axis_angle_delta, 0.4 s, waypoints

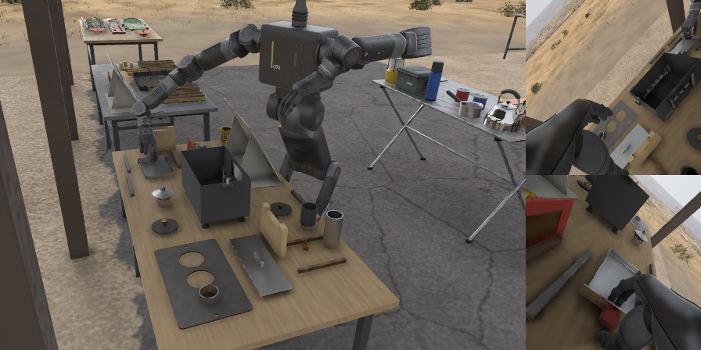R 389 -485 18, 5 9 -99, 50 86 10, 44, tips 15 17 124, 24 76 125, 6 76 125, -10 40 66, -21 39 59. L 454 337 445, 0 0 -100, -70 71 0, 96, tips 15 12 123, 21 -106 124, 4 -106 125, -13 -107 122, -28 -104 102. Base. Camera 1551 1010 883, -72 -53 -45, -61 79 4

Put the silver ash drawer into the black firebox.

right position: 0.0 0.0 0.0; rotation: -0.72 -0.25 0.64 0.4; gripper: 3.2; thumb: 0.0 0.6 0.0; index: 0.0 -0.5 0.0; middle: 0.0 -0.5 0.0; little: 0.0 0.0 0.0
left position: 0.0 0.0 -0.1; rotation: -0.19 -0.15 0.97 0.5
base: 0.0 0.0 0.0
